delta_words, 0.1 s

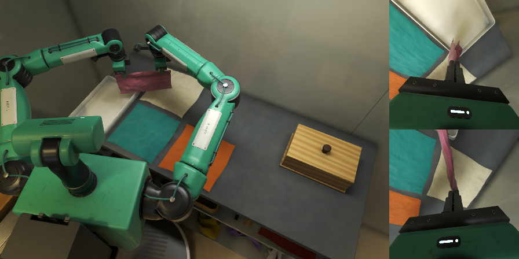R -154 948 936, 0 100 10, -11 -10 99, 2. L -325 950 919, 0 100 10, -11 -10 99, 2. Base. Camera 1132, -1 84 55, 100 1 0

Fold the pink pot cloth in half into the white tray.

R left 25 away 3 tipaway 2 ccw 6 tipleft 1 open 1 L left 23 down 1 near 14 tipaway 1 ccw 6 open 1 B500500500
